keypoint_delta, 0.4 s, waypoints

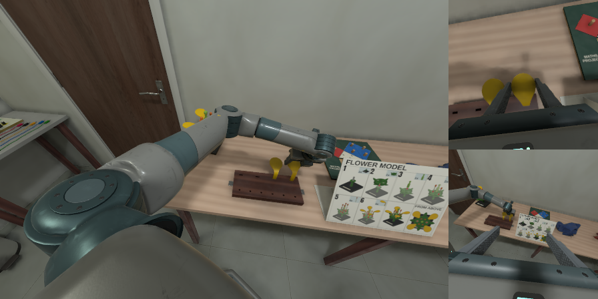R 465 36 -78, 4 62 78, 100 -2 -4, 128. L 350 576 494, 6 88 46, 99 1 -14, 65. Base. Head 39 44. Camera 1515, 0 70 72, 100 0 0

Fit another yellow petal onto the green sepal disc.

R500500500500500500500500500 L489432509498501497507501500
